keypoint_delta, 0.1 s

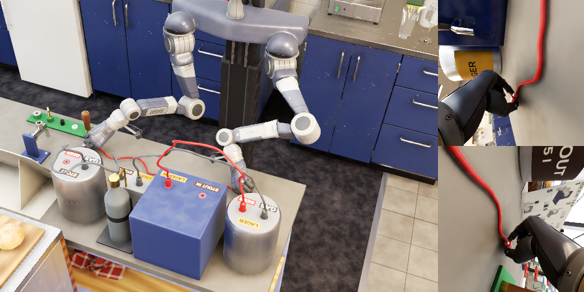R -475 1473 1605, -67 70 26, -36 0 -93, 5, tips 12 30 124, 17 56 126, 6 43 70, -10 40 62, -21 39 56. L 172 1473 1357, 69 70 -22, 30 0 96, 6, tips 15 -30 124, 16 -59 126, 6 -44 73, -10 -40 65, -21 -39 58. Base. Camera 1488, 2 67 74, 100 -3 0

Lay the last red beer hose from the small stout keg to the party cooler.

R500500500498500495502500504t508535485i506467481m500500497r500500498l500500499 L500500500498500494501500505t503468486i506531483m500500497r500500497l501499497 B500500500
